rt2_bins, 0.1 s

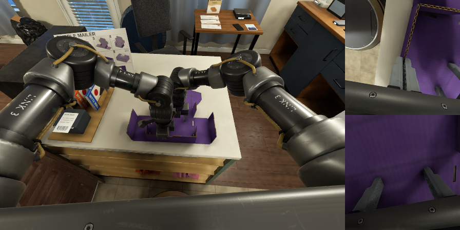R 557 -55 15, 0 0 -100, -11 -99 0, 75. L 427 15 75, 1 0 -100, 99 -11 1, 3. Base. Camera 117 -4 681, 58 -3 -82, -6 -100 0

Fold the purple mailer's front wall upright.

0 128 128 128 128 128 128 80 128 128 128 128 129 128 255 128 128 128
